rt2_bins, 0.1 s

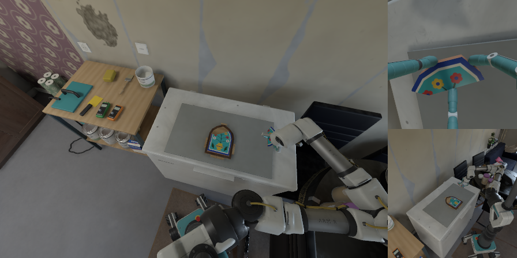R 248 -620 93, 20 -41 -89, -8 90 -43, 54, tips 0 -32 200, 29 17 200, -29 18 200. Base. Camera 121 -41 932, 42 -22 -88, -47 -88 -1

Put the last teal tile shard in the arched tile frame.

0 142 140 129 124 137 157 198 128 128 128 128 128 128 128 128 128 128 128 128
